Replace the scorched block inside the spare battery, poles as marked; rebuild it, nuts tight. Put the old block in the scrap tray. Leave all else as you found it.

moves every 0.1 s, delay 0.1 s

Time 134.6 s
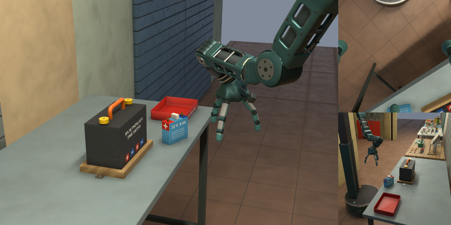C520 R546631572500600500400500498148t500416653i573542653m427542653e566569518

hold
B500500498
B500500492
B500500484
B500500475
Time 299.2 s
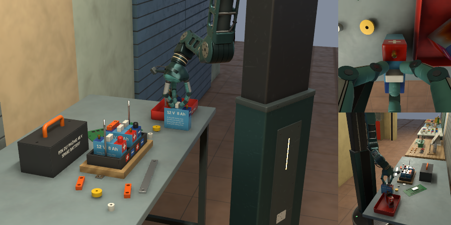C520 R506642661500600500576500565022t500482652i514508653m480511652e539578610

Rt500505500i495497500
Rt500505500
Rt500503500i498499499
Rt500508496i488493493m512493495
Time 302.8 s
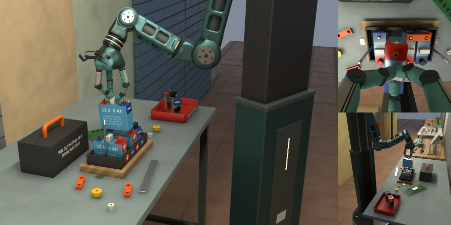C520 R454611589500600500575500566005t500495648i505503650m482510652e529578597

R501510501499497504500
R501520500499497503500
R501529500499498502500
R501533500
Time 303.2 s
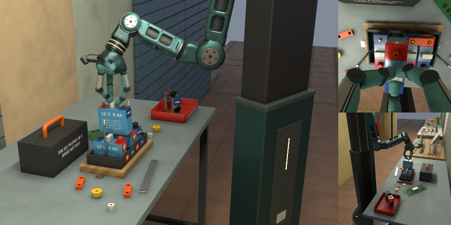C520 R454618589494600498572505570005t500495648i505503650m482510652e534579596

R500528500
R500520500
R501511500
R502509500
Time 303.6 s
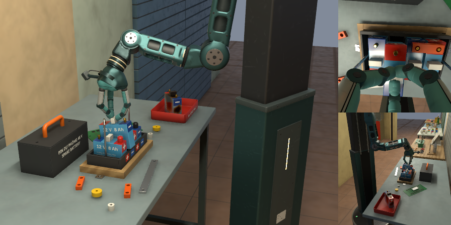C520 R454628589493600498571506570004t500495648i505503650m483510652e535579596

R500509500
hold
hold
R500503499
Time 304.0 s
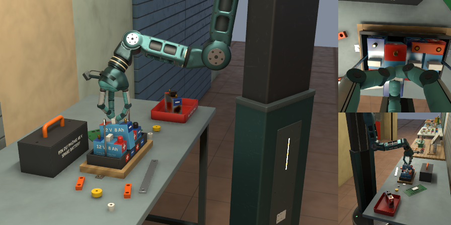C520 R454628590493600498571507570004t500495648i505503650m483510652e535579596

R500496499t500520486
R499484499
R499471500
R501464500
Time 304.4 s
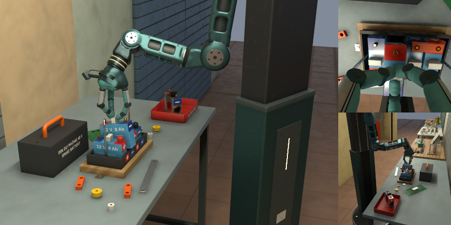C520 R454624589494600498571506570004t500494648i505503650m483510651e535579596

R502466500t500521485
R501473500
R500481500
R500490500
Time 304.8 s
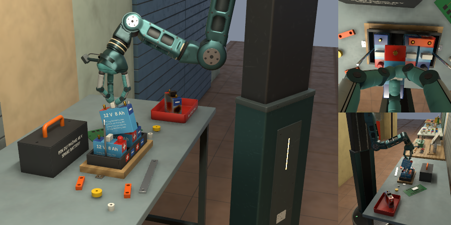C520 R454612589493600498571506570004t500494648i505503650m483510651e532579597

hold
hold
hold
hold
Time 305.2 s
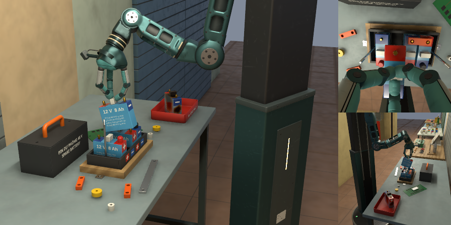C520 R454611589494600498572506570004t500494648i505503650m483510651e531579597

R500499500502500501500
R499500499504500503500
R500503499505501503500
R501509499504501503500
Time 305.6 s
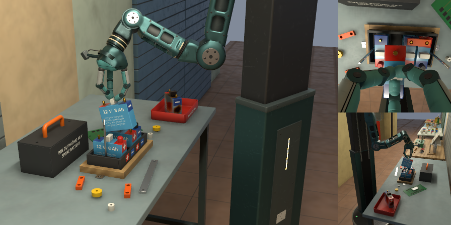C520 R454611589492600501571505570004t500494648i505503650m483510651e533579596

R501521499
R500532500501500500500
R500533500
R500526500
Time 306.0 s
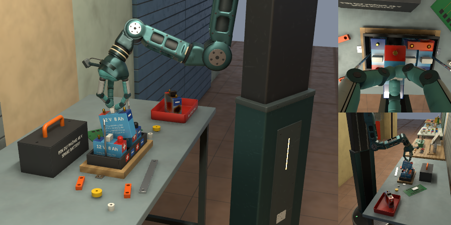C520 R454622589489599505572504569004t500494648i505503650m483510651e537579596

R501517500
R501509500
hold
hold
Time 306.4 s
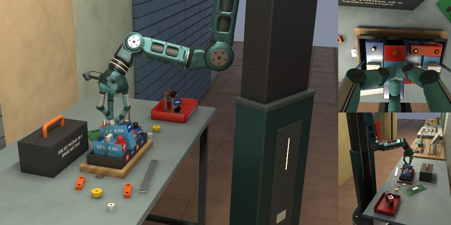C520 R453629589489599505572504569004t500494648i505503650m483510651e538579596

hold
R502493499
R502482499
R501467499
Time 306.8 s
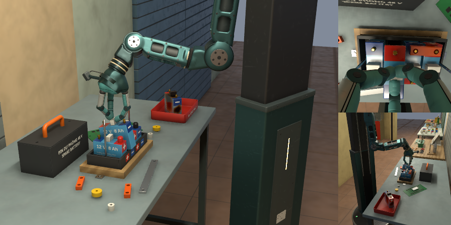C520 R453627589489599505572504569004t500494648i505503650m483510651e538579596

R500459500
R500463501
R500473501
R501485500
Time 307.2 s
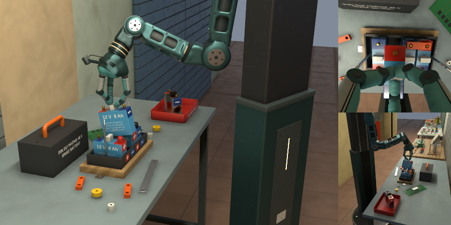C520 R453613589489599505572504569004t500494648i505503650m483510651e534579596

hold
hold
hold
R501500500500500501500
